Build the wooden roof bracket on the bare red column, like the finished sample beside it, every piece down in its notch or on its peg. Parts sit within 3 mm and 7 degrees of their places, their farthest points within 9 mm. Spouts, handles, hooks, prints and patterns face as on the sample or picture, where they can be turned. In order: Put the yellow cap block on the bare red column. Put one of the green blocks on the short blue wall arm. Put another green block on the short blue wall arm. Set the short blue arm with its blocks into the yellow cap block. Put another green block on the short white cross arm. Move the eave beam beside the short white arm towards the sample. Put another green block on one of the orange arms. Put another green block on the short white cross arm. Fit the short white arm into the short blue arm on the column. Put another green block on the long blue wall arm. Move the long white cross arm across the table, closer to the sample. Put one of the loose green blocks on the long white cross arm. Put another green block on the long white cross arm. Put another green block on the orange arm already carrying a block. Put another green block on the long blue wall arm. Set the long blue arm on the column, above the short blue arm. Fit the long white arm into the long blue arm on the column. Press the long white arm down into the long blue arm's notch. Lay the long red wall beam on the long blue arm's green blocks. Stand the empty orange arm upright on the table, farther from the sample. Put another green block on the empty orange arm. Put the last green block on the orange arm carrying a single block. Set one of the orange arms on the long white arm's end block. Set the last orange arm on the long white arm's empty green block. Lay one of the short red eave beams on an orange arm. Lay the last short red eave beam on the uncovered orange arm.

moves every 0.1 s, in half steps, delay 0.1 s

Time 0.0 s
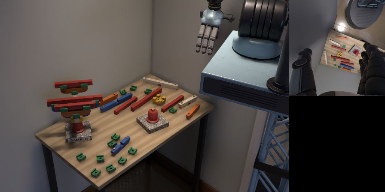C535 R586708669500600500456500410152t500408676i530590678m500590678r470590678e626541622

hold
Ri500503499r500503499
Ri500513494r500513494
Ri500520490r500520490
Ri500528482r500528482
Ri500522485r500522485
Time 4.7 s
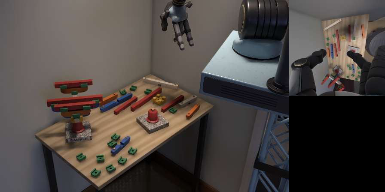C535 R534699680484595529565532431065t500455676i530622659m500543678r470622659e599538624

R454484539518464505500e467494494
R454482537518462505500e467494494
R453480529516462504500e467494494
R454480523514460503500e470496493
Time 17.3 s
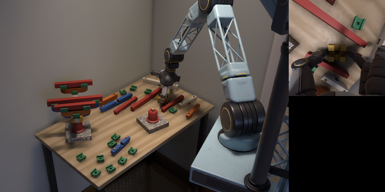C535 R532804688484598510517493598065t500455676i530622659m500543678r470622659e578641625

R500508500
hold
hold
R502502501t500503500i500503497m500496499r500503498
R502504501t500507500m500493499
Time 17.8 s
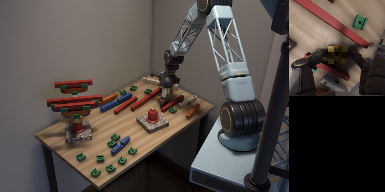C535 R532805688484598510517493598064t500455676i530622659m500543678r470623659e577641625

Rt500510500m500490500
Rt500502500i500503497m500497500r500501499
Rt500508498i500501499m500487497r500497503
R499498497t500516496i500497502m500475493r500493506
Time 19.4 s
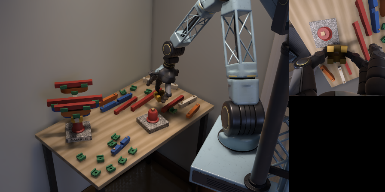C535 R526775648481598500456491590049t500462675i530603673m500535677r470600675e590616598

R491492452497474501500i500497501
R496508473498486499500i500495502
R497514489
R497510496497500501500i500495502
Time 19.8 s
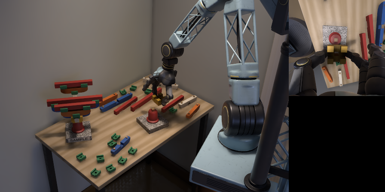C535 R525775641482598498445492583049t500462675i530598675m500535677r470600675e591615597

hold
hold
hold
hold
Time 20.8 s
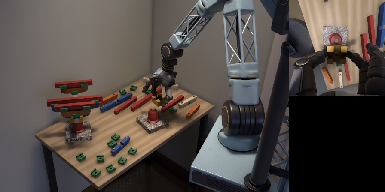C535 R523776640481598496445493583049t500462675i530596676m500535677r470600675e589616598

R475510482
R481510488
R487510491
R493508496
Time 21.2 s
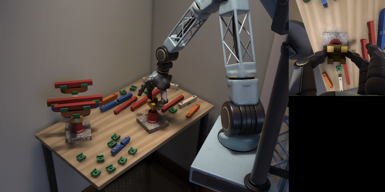C535 R518779636482598497445493583049t500462675i530596676m500535677r470600675e585617599

R498506499
R500506500
R501508498
R501512498
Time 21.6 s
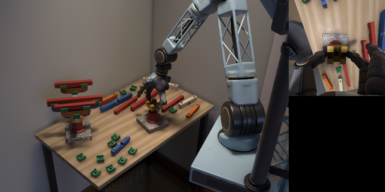C535 R517780636481598497445493583049t500462675i530595676m500535677r470600675e584618600

R500516500
R500520500499500497500
R500520500
R500514500
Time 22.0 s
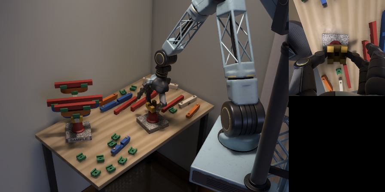C535 R517783636482598496445493584049t500462675i530595676m500535677r470600675e582619602

hold
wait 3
R501504498t500512498m500482496
R501502498t500499500m500499500
Rm500500501
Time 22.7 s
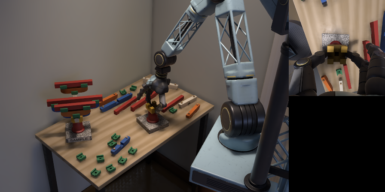C535 R517784636482598496445493583051t500462676i530595676m500536678r470600675e582619602

Rt500499500m500500499
R500502500t500499500m500499500
R500498500t500499500m500500499
R501486498t500495500i500502499m500504500r500502499
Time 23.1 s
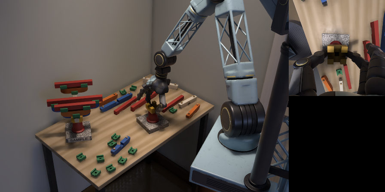C535 R517784636482598496445493583055t500460676i530595676m500538678r470600675e582619602

R501470494t500494500i500515492m500505500r500513492
R502452479t500496500i500520489m500505500r500519488
R497444458i500520488m500502500r500518488e519462447
R483460430501504498500i500515489r500511491e494464438
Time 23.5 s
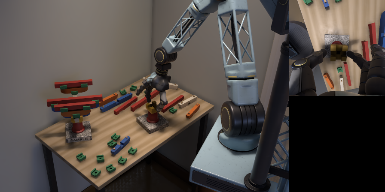C535 R517775631482598497445493584064t500456676i530614666m500542678r470616664e585613594

R465482407500510496500i500509492r500508493e465472438
R448502398501512494500r500505496e454486455
R442512399501512494500i500505496r500507494e454496476
R441520406501510494500i500506495e450506492
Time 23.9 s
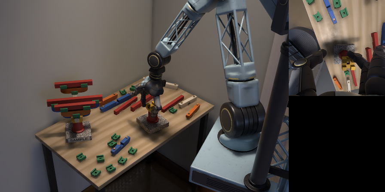C535 R508774610486599499452494588064t500456676i530619662m500542678r470622659e576610584

R434522411501510494500e444512500
R430524413501512494500i500504496e439518504
R429526415501512494500e434526510
R426528418500512496500e433532516
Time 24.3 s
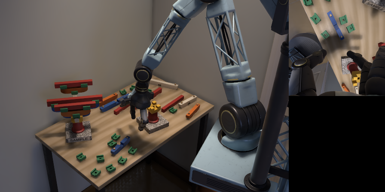C535 R494779592491600501459495591064t500456676i530622659m500542678r470624657e563613584

R425528424500512496500i500504496e432538523
R426528429500512496500i500503497e432542523
R425528433502512496500e422540506
R419530435502512496500
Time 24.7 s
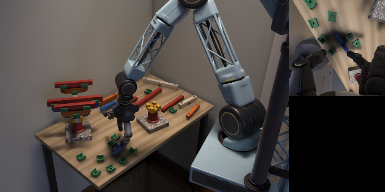C535 R478785576495600502467496594064t500456676i530620661m500542678r470625657e547622587

R416532440500512496500i500503497
R415536451500512496500
R425536467500510496500i500503497
R446532483i500503497
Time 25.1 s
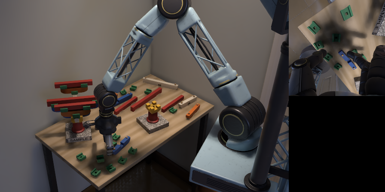C535 R460793565499600503475497597064t500456676i530619662m500542678r470625657e529632584

R471524496500502500500i500503497e472528506
R488514501i500503497
R497508501i500503497
hold
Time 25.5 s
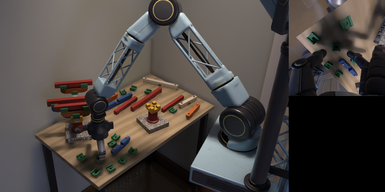C535 R456797565500600503476497597064t500456676i530616664m500542678r470625657e524636585

Ri500505496
hold
hold
Ri500505496
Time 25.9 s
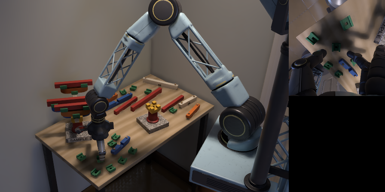C535 R456797565499600503476497597064t500456676i530620661m500542678r470625657e525636584

Ri500504496
hold
Ri500504496
R498506499t500503500i500504497m500497500
R496520498t500506500m500494500
R495534497t500510500m500491500
R496542498t500502500m500496500
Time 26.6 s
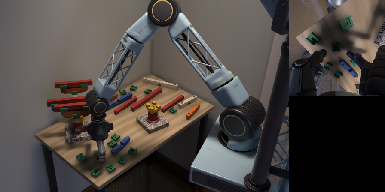C535 R456799564499600503476497597057t500459676i530624658m500539678r470625657e522638584

R498540499t500509498i500497503m500486497r500497502
R500530500t500501500i500500499m500499500r500500499
R502518501i500500499m500499500r500501499
R500506500t500508499i500498501m500490498r500498502
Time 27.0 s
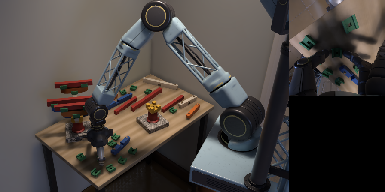C535 R455807564500600503476497597043t500464675i530622659m500531677r470623658e518642584

Rt500515497i500494505m500478494r500494505
Rr500493506
Rt500496502i500503498m500510503r500503497
Rt500494502i500506495m500513504r500506495
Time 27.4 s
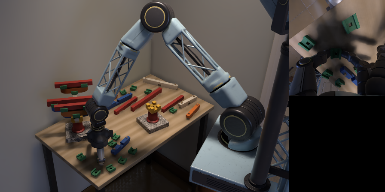C535 R455807564499600503476497597028t500470674i530618662m500522675r470618662e518642584

Rt500493502m500514504
R500502500t500496502m500504502
R500502500t500502501m500494500
R500500500t500507500m500488499
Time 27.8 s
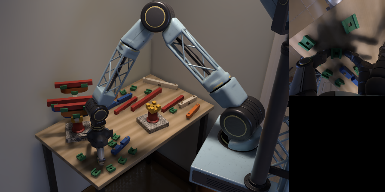C535 R455807564499600503476497597043t500468676i530624657m500534679r470625657e518642584

Rt500510500m500487499
R500502500t500505499i500499501m500493498r500499501
Rt500511497i500496504m500484494r500494505
Rt500518493i500493506m500472488r500493506
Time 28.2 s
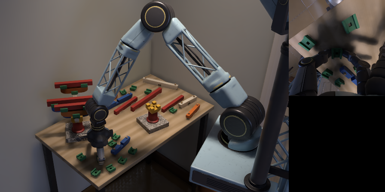C535 R455807564499600502476497597029t500472676i530624657m500525679r470624657e518642584

R502492501t500522492i500492506m500468486r500493506e505496503
R503478499t500523492i500492506m500468486r500492506e514486503
R522460498500498500500t500522492i500492506r500492506e532468499
R546448499500492500500i500492505r500492506e552452500
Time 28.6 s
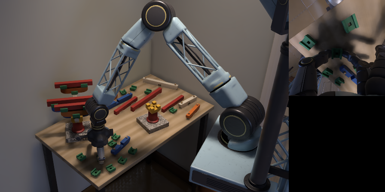C535 R456804564499600503476497597026t500474675i530615664m500524678r470615665e521639584

R572448513500478500500i500492505r500492505e569446511
R588456535500464500500i500492505r500492505e583450528
R590468557498456499500i500492505r500493504e586462539
R583476571499454497500i500492505r500493504e578466528
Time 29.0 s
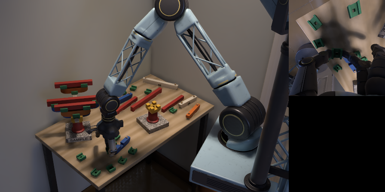C535 R471794569498600503458496591026t500474675i530606671m500524678r470606671e538628588

R568482577499454497500i500491504r500494503e564472516
R555486581499454497500e559484529
R544490584499456497500i500495502r500496501e560498550
R529498586498460499500r500496501e553514562
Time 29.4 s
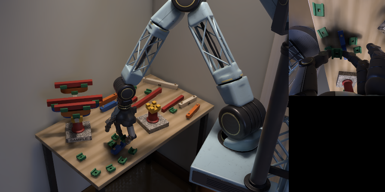C535 R485790586498600502429497571026t500474675i530596675m500524678r470599675e551624595

R513506577500466500500r500496502e539524559
R497516557501478498500e513526543
R491520534501490498500e495524527
R493516514
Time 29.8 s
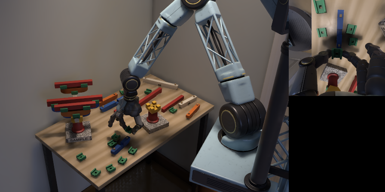C535 R487792600498600501416498555026t500474675i530595676m500524678r470595676e556630605

R498508504
hold
hold
R500500500
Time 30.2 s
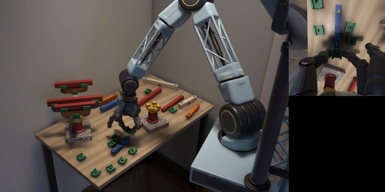C535 R487794601498600502416498554026t500474675i530594676m500524678r470594677e555630605

hold
hold
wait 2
R494506490502500501500
R489512483
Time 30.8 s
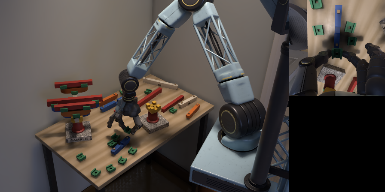C535 R486794600498600502416497554026t500474675i530594676m500524678r470594677e554630604

R488514480502500501500
R491512486502500501500
R496510491
R499508497
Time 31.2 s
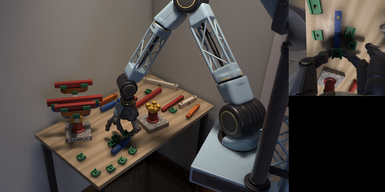C535 R484797597498600503416496554026t500474675i530594676m500524678r470594677e549631603

R500510500
R500512500
R498514499
R500514500
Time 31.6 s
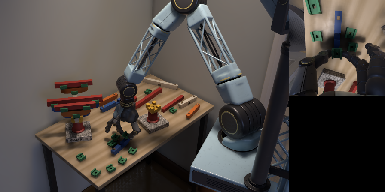C535 R484799597498600503416496554026t500474675i530594676m500524678r470594677e548632603

R500514500
R499510497
hold
hold
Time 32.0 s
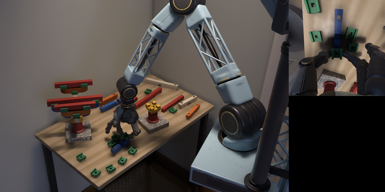C535 R484800597498600503416496554026t500474675i530594676m500524678r470594677e547633603

R498504499
R500500500
R500500500
R500500500
